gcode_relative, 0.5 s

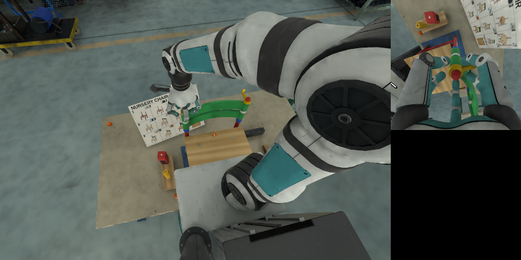R 391 137 473, 1 -1 -100, 31 -95 1, 47, tips 0 -31 147, 30 -10 147, 19 26 146, -19 26 147, -30 -10 147. Base. Head -12 62. Camera 4 174 1033, 46 -10 -88, -21 -98 0

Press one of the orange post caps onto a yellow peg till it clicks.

G91 G1 X-1.1 Y0.0 Z52.9 A0.0 B0.0 C0.0 S46.4
